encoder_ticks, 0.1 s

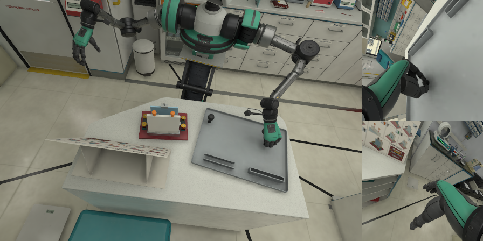R joints 4 59 41 110 60 -99 7, 399 -521 222, -1 0 -100, 98 -20 -1, 96, tips 15 -12 123, 21 106 124, 4 106 125, -13 107 122, -28 104 102. L joints 100 80 -116 108 39 -58 58, 490 456 21, -5 30 -95, -97 -25 -3, 5, tips 15 -31 124, 16 -58 125, 6 -44 74, -10 -40 65, -21 -39 59. Torso joints 288. Base. Camera 1054 84 868, -55 -9 -83, -27 96 8
2096,2722,2516,3304,2732,926,2128,96,15,-12,123,21,106,124,4,106,125,-13,107,122,-28,104,102,3191,2963,723,3275,2491,1389,2707,5,15,-31,124,16,-58,125,6,-44,74,-10,-40,65,-21,-39,59,288,0,0,2048

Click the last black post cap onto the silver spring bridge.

2096,2722,2516,3304,2732,926,2128,96,15,-12,123,21,106,124,4,106,125,-13,107,122,-28,104,102,3191,2963,724,3276,2492,1388,2705,0,16,-40,122,17,-51,123,6,-44,71,-10,-40,63,-21,-39,56,288,0,0,2048
